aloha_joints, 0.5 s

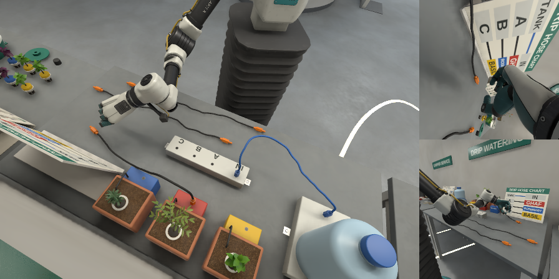R joints 9 36 82 -21 -82 22, 373 -629 84, -47 -57 -67, 77 -64 0, 16, tips 17 25 107, 17 69 108, 7 43 74, -10 40 66, -21 40 59. Torso joints 365. Base. Camera 865 -356 681, -54 11 -83, 6 99 9
[0.156, 0.635, 1.432, -0.374, -1.424, 0.386, 0.17, 0.017, 0.025, 0.107, 0.017, 0.069, 0.108, 0.007, 0.043, 0.074, -0.010, 0.040, 0.066, -0.021, 0.040, 0.059, 0.365, 0.000, 0.000, 0.000]

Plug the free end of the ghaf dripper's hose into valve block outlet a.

[0.156, 0.632, 1.437, -0.378, -1.429, 0.385, 0.17, 0.016, 0.025, 0.106, 0.017, 0.070, 0.108, 0.007, 0.043, 0.074, -0.010, 0.040, 0.066, -0.021, 0.039, 0.059, 0.365, -0.020, -0.042, 0.033]
